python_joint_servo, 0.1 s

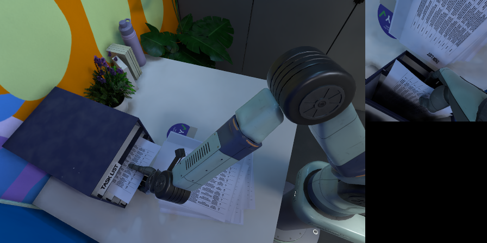R joints -2 39 31 99 86 -35 102, 652 181 881, 99 -6 -14, -13 0 -99, 22, tips 15 28 124, 21 66 126, 4 65 125, -13 66 122, -27 68 109. Camera 326 274 1569, 30 -40 -86, -91 -39 -13
arm.servo_j([-0.031, 0.689, 0.541, 1.735, 1.498, -0.605, 1.778])
arm.gripper.move(0.022)
arm.move_thumb(0.015, 0.028, 0.124)
arm.move_index(0.021, 0.066, 0.126)
arm.move_middle(0.004, 0.065, 0.125)
arm.move_ring(-0.013, 0.066, 0.122)
arm.move_little(-0.027, 0.068, 0.109)

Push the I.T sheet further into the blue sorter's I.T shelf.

arm.servo_j([-0.023, 0.733, 0.533, 1.679, 1.503, -0.581, 1.733])
arm.move_index(0.021, 0.065, 0.125)
arm.move_middle(0.004, 0.066, 0.126)
arm.move_little(-0.027, 0.068, 0.110)
